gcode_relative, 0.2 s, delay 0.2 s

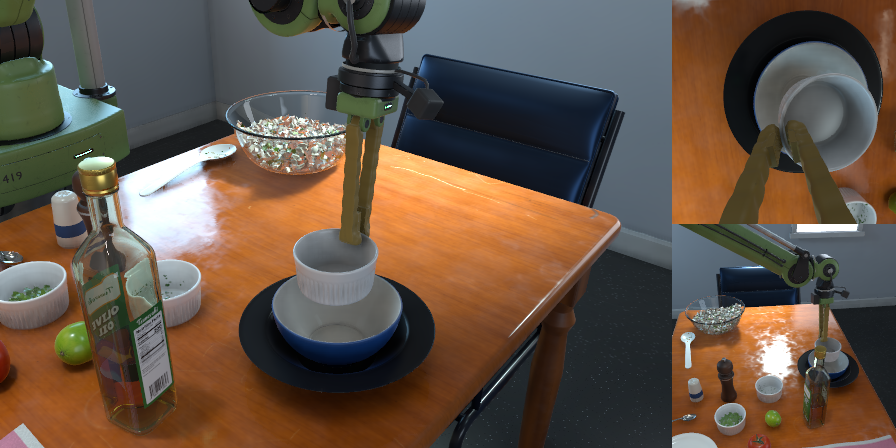R 864 -2 146, 2 -15 -99, 15 -98 15, 4. Camera 1268 -532 523, -55 68 -49, 77 63 0

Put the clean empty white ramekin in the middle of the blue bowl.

G91 G1 X0.4 Y0.2 Z-0.4 A0.0 B0.0 C0.0 S0.0
